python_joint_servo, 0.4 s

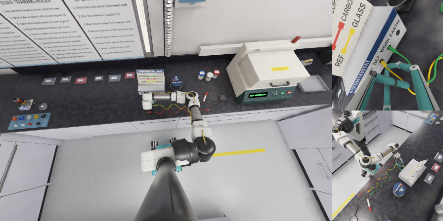R joints 69 13 -91 90 -153 84 91, 622 55 50, 66 -10 -74, -74 11 -67, 32, tips 0 54 155, 6 0 196, -7 2 197. Torso joints 458. Base. Camera 34 -13 1107, 36 -5 -93, -16 -99 0
arm.servo_j([1.198, 0.233, -1.583, 1.579, -2.679, 1.467, 1.591])
arm.gripper.move(0.032)
arm.move_thumb(0.000, 0.054, 0.155)
arm.move_index(0.006, 0.000, 0.196)
arm.move_middle(-0.007, 0.002, 0.197)
torso.move(0.458)
base.move(0.000, 0.000, 0.000)

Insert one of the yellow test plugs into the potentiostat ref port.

arm.servo_j([1.208, 0.231, -1.567, 1.518, -2.667, 1.424, 1.549])
arm.gripper.move(0.042)
arm.move_thumb(0.000, 0.054, 0.154)
arm.move_index(-0.012, -0.005, 0.188)
arm.move_middle(0.014, -0.005, 0.188)
